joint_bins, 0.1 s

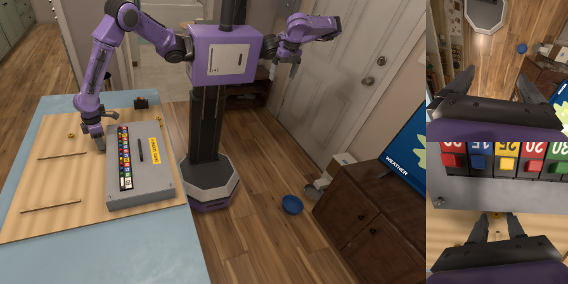R joints 147 37 -49 102 18 -34 18, 288 -612 866, 0 0 -100, 97 25 0, 40. L joints 148 65 67 137 -14 -116 107, 301 196 1135, 0 0 -100, 0 100 0, 94. Torso joints 765. Base. Camera 1115 -430 1562, -70 28 -66, 30 95 9

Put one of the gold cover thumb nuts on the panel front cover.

126 130 129 127 128 129 128 110 128 128 128 128 128 128 128 255 128 128 128 128
